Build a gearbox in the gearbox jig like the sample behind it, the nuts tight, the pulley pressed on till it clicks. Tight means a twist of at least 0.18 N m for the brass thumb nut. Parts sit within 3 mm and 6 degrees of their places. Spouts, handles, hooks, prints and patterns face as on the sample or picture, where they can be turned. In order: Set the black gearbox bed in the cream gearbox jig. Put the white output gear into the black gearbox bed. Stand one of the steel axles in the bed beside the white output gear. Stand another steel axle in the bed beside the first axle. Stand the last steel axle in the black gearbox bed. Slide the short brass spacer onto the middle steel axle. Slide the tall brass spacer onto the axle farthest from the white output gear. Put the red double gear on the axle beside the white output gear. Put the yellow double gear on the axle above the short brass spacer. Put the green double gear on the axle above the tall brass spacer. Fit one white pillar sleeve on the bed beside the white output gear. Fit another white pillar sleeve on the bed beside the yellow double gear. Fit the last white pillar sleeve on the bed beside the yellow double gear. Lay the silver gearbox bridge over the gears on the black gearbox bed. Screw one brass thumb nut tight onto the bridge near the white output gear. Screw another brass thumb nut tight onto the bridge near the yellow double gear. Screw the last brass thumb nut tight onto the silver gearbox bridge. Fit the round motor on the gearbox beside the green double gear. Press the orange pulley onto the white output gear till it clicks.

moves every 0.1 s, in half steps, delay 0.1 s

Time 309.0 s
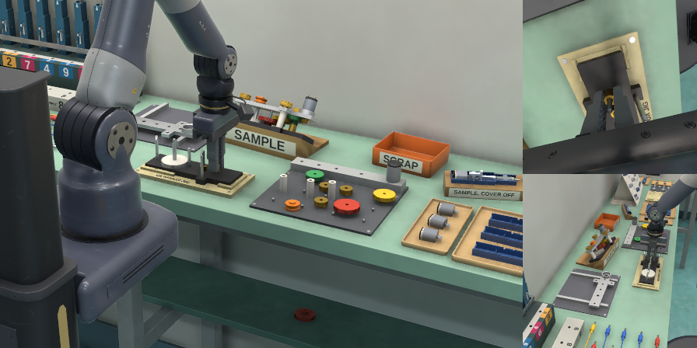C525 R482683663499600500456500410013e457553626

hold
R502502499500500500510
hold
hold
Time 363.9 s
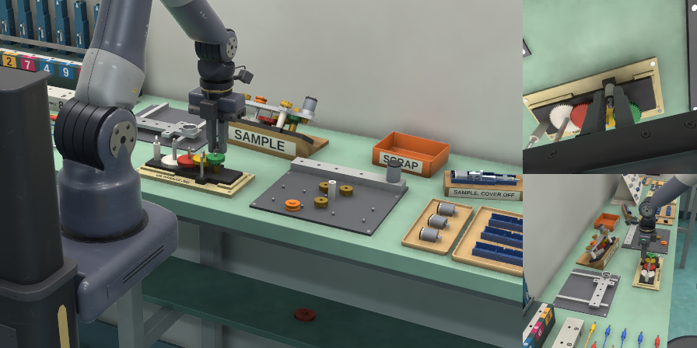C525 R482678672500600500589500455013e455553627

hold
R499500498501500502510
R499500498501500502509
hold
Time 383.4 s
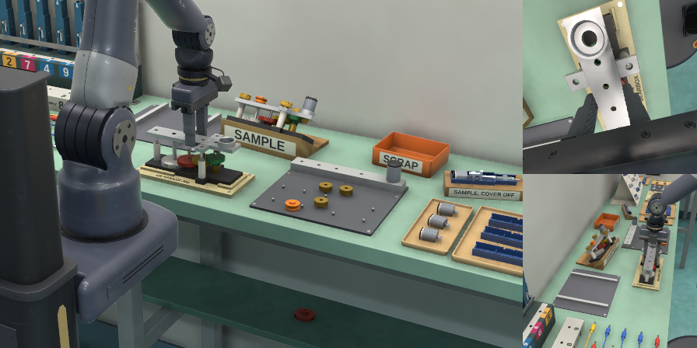C525 R471670668500600500456500410036e446548618

R501508498
R501508498
R500510500
R500510500
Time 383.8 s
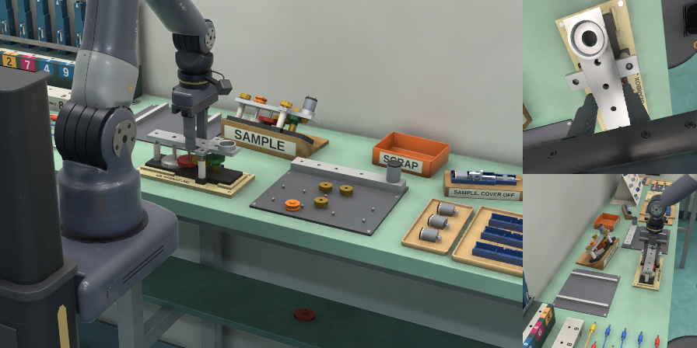C525 R471672668500600500456500410036e447549619

R499506498
R499504498
R499506498
R502506499
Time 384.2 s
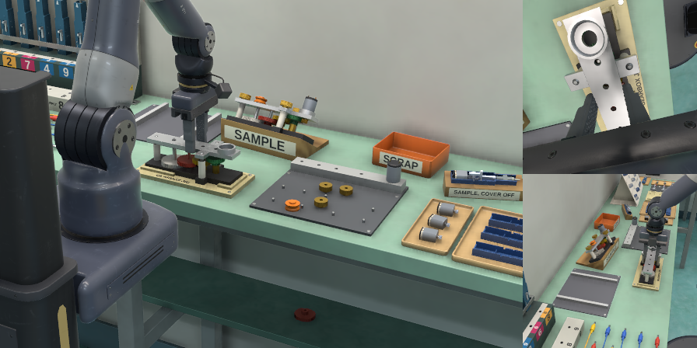C525 R471674668500600500456500410036e448549621

R502506499
R500506500
R499506498
hold
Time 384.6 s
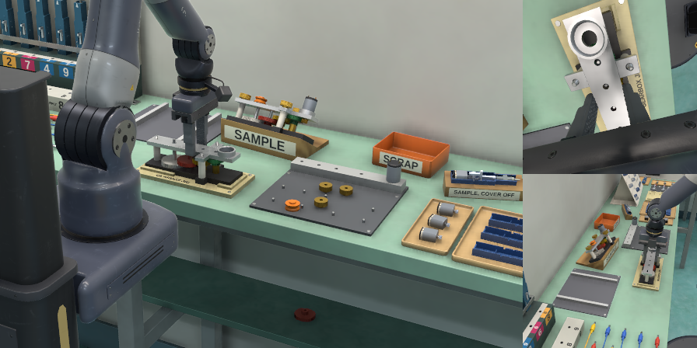C525 R471676668500600500456500410036e448550622

hold
hold
R502502499500500500510
R502502499500500500509
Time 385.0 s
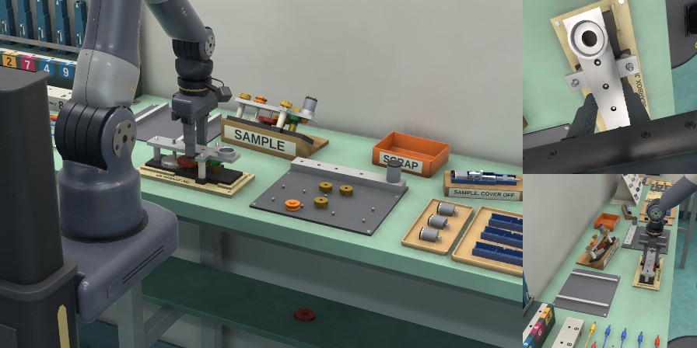C525 R471676668500600500456500410036e449550622

hold
R499498498
hold
hold
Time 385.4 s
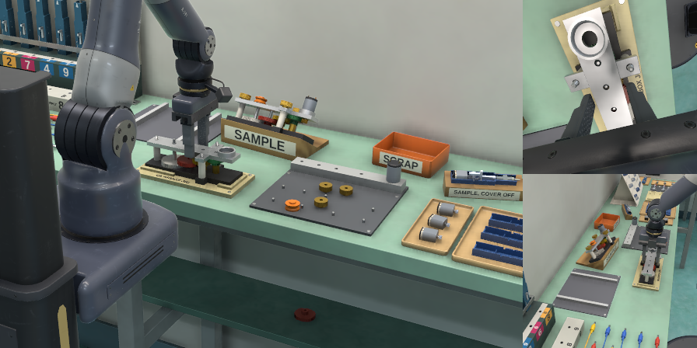C525 R471676668500600500456500410045e449550622

R502484499
R506468498500498500500
R521458492500482500500
R539458490500464500500
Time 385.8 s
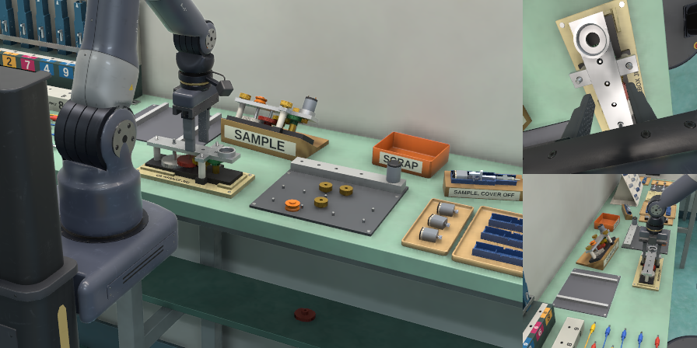C525 R472672668500600500458500409045e447549620

R554468485500448500500
R564482483500436500496
R568494482500430500500
R568500482500430500500
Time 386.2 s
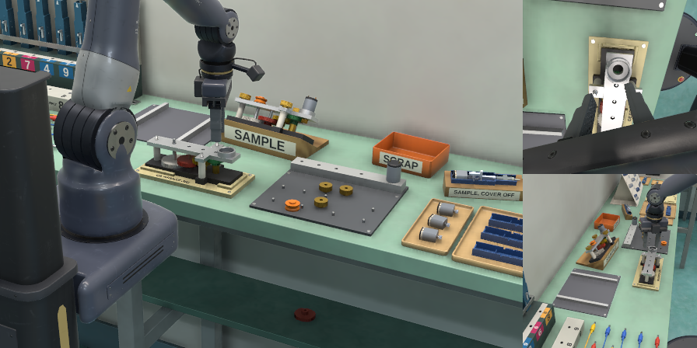C525 R484666665500600501498501400041e449548615

R568506482500430500500
R568508482499430498500
R569512481499428498500
R566514482500430500500
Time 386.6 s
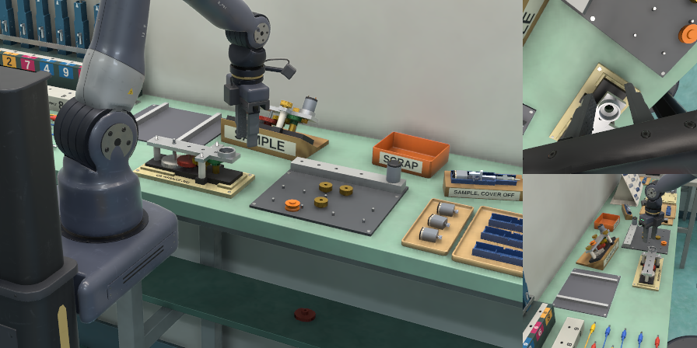C525 R499667661500600501549501413041e456550617

R568516482500428500500
R566516482499430498500
R566518482499430498500
R564520483500428500500
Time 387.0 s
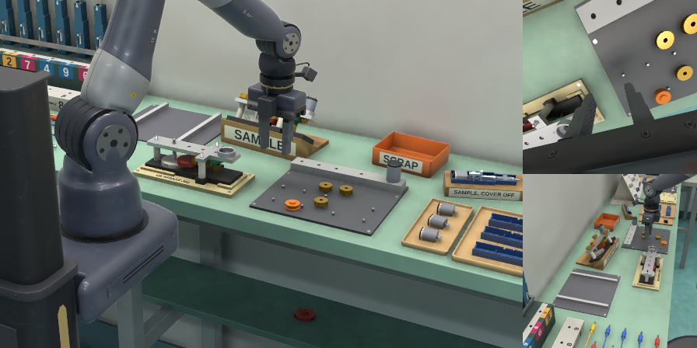C525 R514671658499600501586501449041e465553619

R566522482500428500500
R566524482499428498500
R563526481499428498500
R557528482500432500500
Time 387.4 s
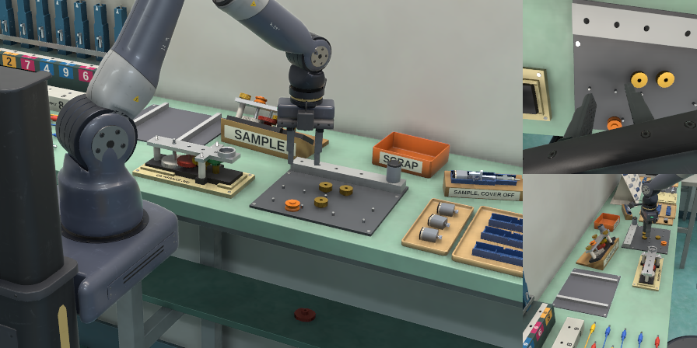C525 R528676654499600500600501501041e476559621

R548528487500442500500
R533524491501456498500
R519518495501474498500
R507510496
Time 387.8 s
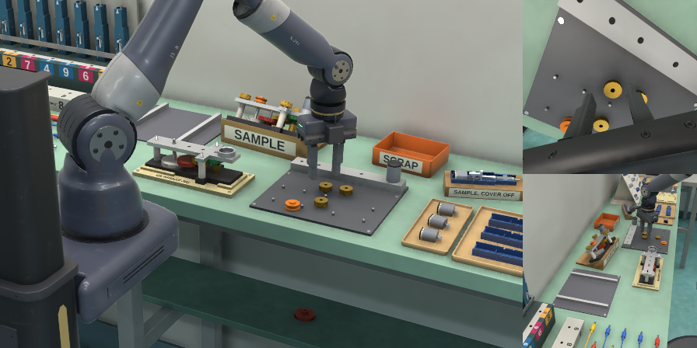C525 R538682652500600501592500539041e484564622

R502504499
R500500500500500500500
hold
hold
